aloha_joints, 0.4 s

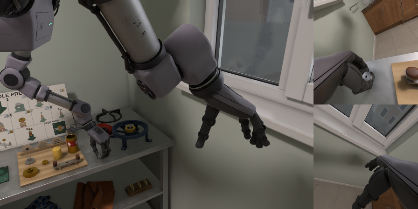R joints -46 118 119 14 -26 106, 487 -386 411, 0 0 -100, 100 0 0, 96, tips 15 -12 123, 26 105 124, 5 106 125, -16 106 122, -40 102 103. L joints -34 7 95 47 -37 -67, 177 235 16, 0 0 -100, -76 65 0, 26, tips 15 -27 124, 22 -67 124, 5 -69 125, -11 -40 62, -27 -38 56. Torso joints 722. Base. Camera 253 -793 674, 19 91 -37, 98 -21 -1
[-0.597, 0.124, 1.650, 0.814, -0.647, -1.171, 0.27, 0.015, -0.027, 0.124, 0.022, -0.067, 0.124, 0.005, -0.069, 0.125, -0.011, -0.040, 0.062, -0.027, -0.038, 0.056, -0.805, 2.065, 2.074, 0.242, -0.458, 1.850, 1.00, 0.015, -0.012, 0.123, 0.026, 0.105, 0.124, 0.005, 0.106, 0.125, -0.016, 0.106, 0.122, -0.040, 0.102, 0.103, 0.722, 0.000, 0.000, 0.000]

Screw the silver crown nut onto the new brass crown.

[-0.666, 0.138, 1.806, 0.732, -0.694, -1.039, 0.09, 0.015, -0.035, 0.122, 0.022, -0.063, 0.124, 0.005, -0.064, 0.123, -0.011, -0.041, 0.058, -0.027, -0.038, 0.054, -0.805, 2.065, 2.074, 0.241, -0.458, 1.851, 1.00, 0.015, -0.012, 0.123, 0.026, 0.105, 0.124, 0.005, 0.106, 0.125, -0.016, 0.106, 0.122, -0.040, 0.102, 0.103, 0.722, 0.000, 0.000, 0.000]
